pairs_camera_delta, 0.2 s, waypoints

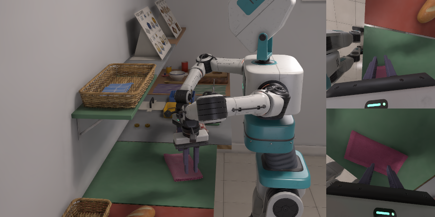R 96 195 1962, 3 96 27, -44 -23 87, 46. L 111 245 1688, 3 89 45, -98 11 -15, 26. Base. Camera 892, -2 -95 -33

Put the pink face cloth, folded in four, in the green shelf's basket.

R: position x=-7 y=+10 z=-25 rotation rx=+2.7 ry=+10.8 rz=+3.9 | L: position x=-17 y=+3 z=-54 rotation rx=+1.2 ry=+0.1 rz=-0.4 | base forward=+0 left=+0 turn_left=+0.0
